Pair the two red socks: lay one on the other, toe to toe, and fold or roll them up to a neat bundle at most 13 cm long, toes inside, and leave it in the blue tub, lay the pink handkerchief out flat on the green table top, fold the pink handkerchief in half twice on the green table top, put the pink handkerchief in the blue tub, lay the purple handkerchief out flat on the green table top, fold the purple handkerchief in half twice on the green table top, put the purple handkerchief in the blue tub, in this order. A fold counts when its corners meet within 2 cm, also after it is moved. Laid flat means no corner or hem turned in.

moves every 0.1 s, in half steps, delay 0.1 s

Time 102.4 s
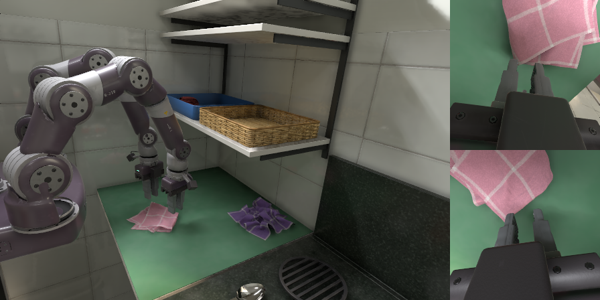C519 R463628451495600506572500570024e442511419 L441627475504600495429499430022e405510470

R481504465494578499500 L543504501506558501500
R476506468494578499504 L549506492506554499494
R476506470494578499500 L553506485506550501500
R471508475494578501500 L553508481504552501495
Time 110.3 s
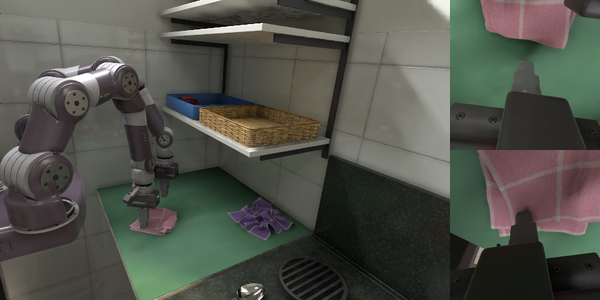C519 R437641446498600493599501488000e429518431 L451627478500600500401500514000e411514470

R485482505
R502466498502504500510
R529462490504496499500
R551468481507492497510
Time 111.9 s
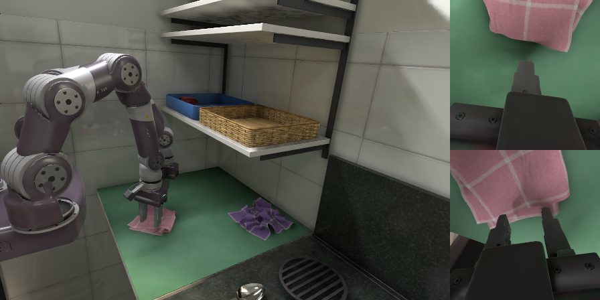C519 R443636442493600502590507457049e436513423 L451627478500600500401500514000e411514470

R484522497503522507500
R492516498502510502500
R496510499502502502500
R502506498
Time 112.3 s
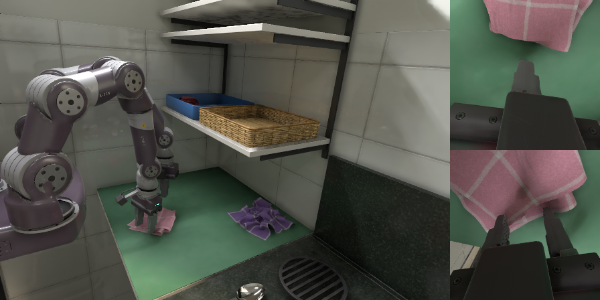C519 R441640442490599504582511444049e437517424 L451627478500600500401500514000e411514470

R509502496500500500500
R513502495
R515502495
R513502495
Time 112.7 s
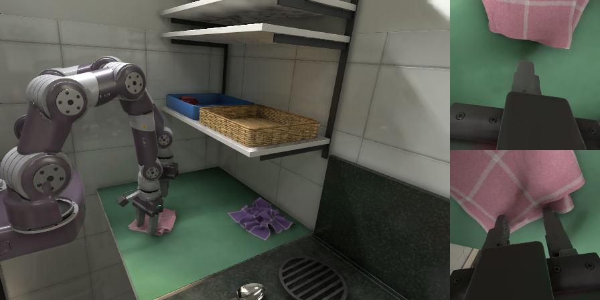C519 R442641441489599504582511444048e438517423 L451627478500600500401500514000e411515470

R511502494
R509502496
R503502497500502500500
R500502498
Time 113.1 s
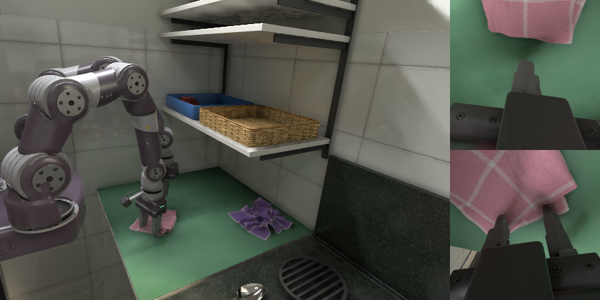C519 R444641441489599504582511444049e439517422 L451627478500600500401500514000e411515470

hold
hold
R498502498497500495500
R498504498494500490500
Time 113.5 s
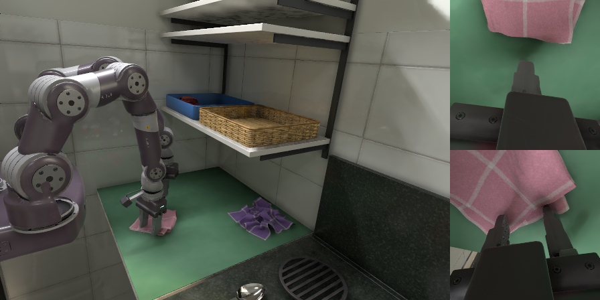C519 R445641441491600503582509443049e439517423 L451627478500600500401500514000e411515470

R498504498490500490500
R498504500492500490505
R496502501495496493500
R492500500498494498506
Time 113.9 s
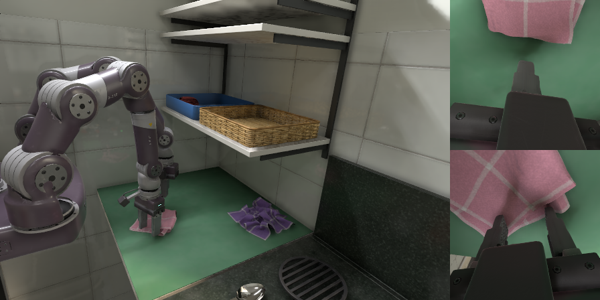C519 R444641441498600498582501443054e438516429 L451627478500600500401500514000e411514470

R492500500500494500500
R492500500500494500506
R489500502500494500500
R489500502498494500506
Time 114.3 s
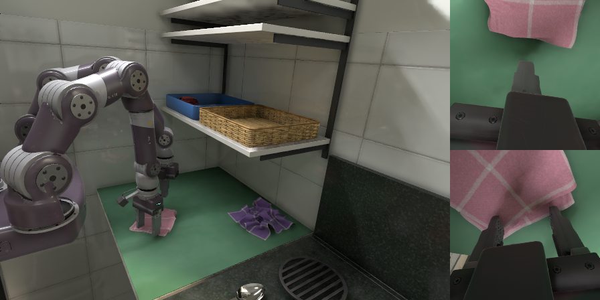C519 R443641441498600498585501447065e437516429 L451627478500600500401500514000e411514470

R492500500498494500500
R492500500500494500500
hold
hold
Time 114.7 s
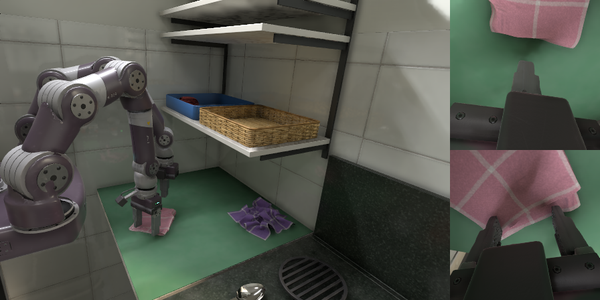C519 R442641442498600498586501450071e436516430 L451627478500600500401500514000e411514470

hold
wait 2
R498486498
R502472498500496498492 L501498494500500500525
R521464497503482497500 L513500476498500500500
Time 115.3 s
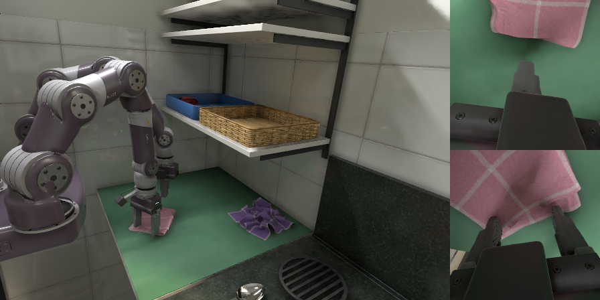C519 R442640441498600498587501450069e435513428 L451627478500600500401500514000e411515470

R543462493505464497495 L528504457494500501540
R559464491507450497500 L538506441491500502533
R563468492509448498500 L541506437489500502500
R542478495507466497500 L526504459
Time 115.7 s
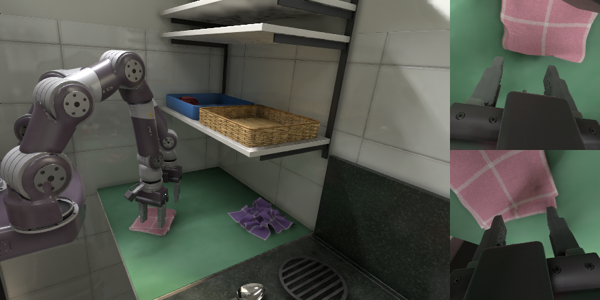C519 R451632440500600502597501476058e439508421 L458628469499600495401500514058e415518465

R515490497
R498498500498498498500 L498498498
hold
hold
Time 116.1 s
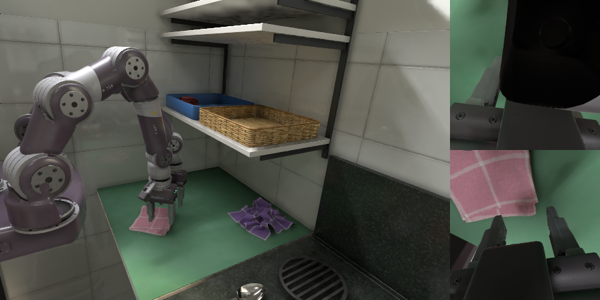C519 R455630440500600504599500486058e440507419 L460629465499600493401500514058e416519464

R519526506505500503489 L508528502502500502489
R534552512509500506478 L516556503501500506478
R529554507507500506500 L516558503501500506500
R512540501 L508540502
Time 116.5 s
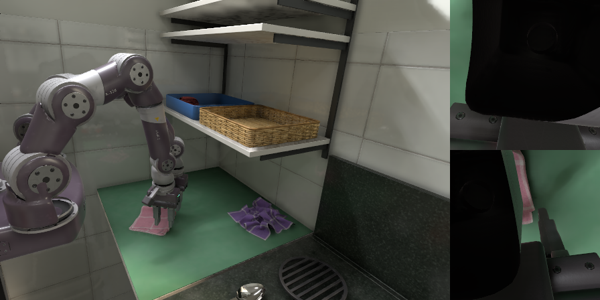C519 R459637441497600507599503486036e446515421 L462636466496600493401497514036e421527465

R496520501 L492520498500500500500
R485504501500500500488 L484506498500500500488
R483498502 L484498500
R483500502501500504488 L485498503502500502488
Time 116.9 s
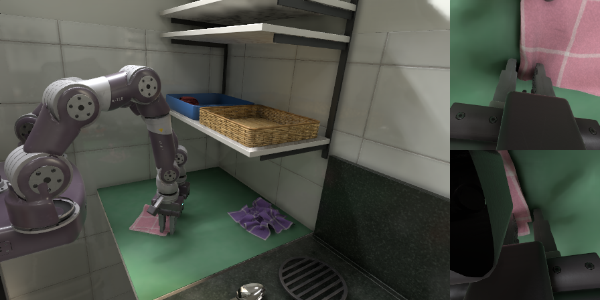C519 R459641442497600507599504486024e446518422 L461640466495600494401496514024e422529465

R485500503503498507500 L485500503501500506500
R485500501502498509494 L485500501500500508494
R488498499501500506494 L489498502500502508494
R490502500501500506500 L494496501501502506500
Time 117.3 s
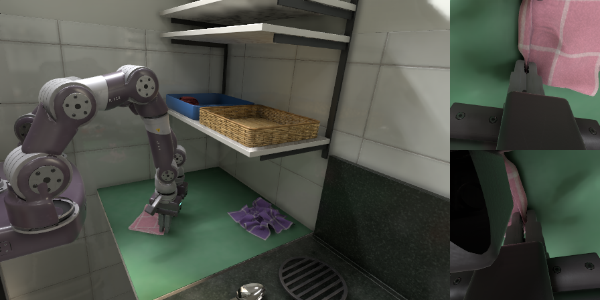C519 R456641442492599509599509487005e446518421 L459640466490599494401491514004e422529465

hold
R498496500500500502500 L500492500
R498478498 L498476500
R498462498500500500495 L498460500
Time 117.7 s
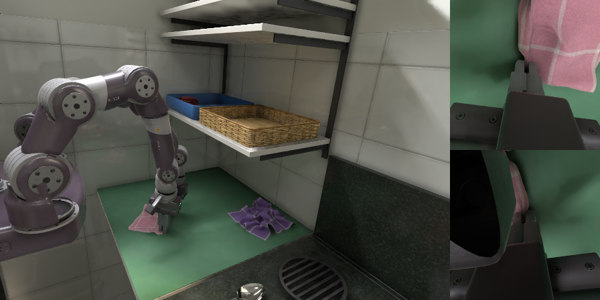C519 R456640442490599509599511487004e446516420 L459639466488599494402489515004e421528465

R498468498 L498468500
L498486500
hold
hold
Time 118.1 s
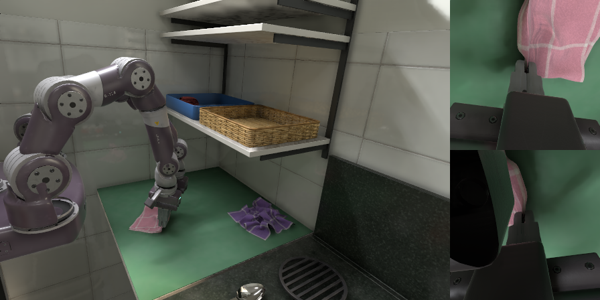C519 R456635442490599509599511487002e445513418 L459634466488599494402489515004e420525465

hold
hold
R492468500499492487500 L485468501501490488500
R487436503497484475500 L473436502499480475500
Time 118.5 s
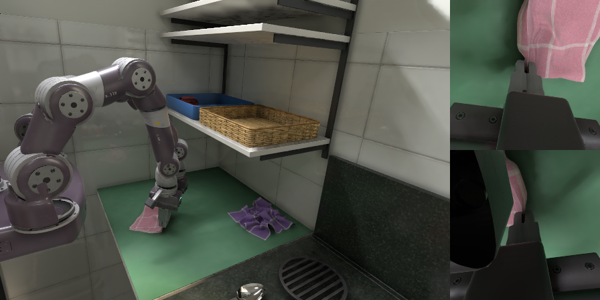C519 R456635442491599509599510488002e443511418 L459634466489599494401490514004e418522465

R481422504496480470500 L464420504499478469500
R482422506498476471500 L464420506500476471500
R493418513500468471500 L467418511502468474500
R502414521504460472500 L468416513506458475500
